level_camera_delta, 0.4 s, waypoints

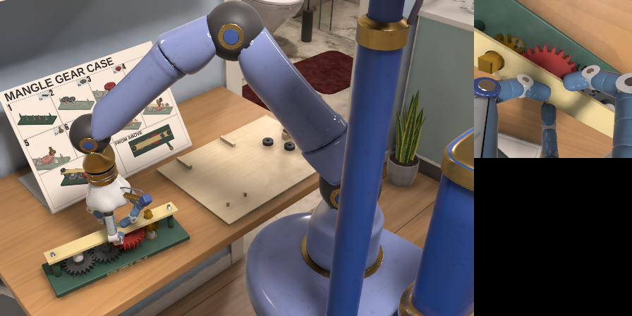R -258 782 850, 6 100 6, -81 8 -57, 23, tips 0 -12 127, 23 8 131, -21 6 131. Base. Camera 843, -1 58 82, 100 1 0

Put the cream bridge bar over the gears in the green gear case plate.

R500504500500500500509t500484506i502504500m499507500 B500500500
